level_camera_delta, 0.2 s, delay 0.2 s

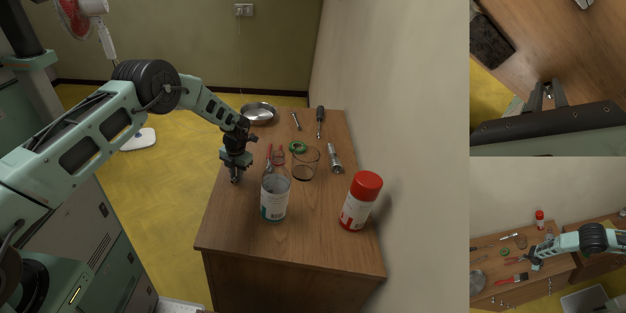R -15 657 674, -1 100 0, 80 0 -60, 20. Camera 679, -2 64 77, 100 3 0

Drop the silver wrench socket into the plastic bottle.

R508432491511502489494
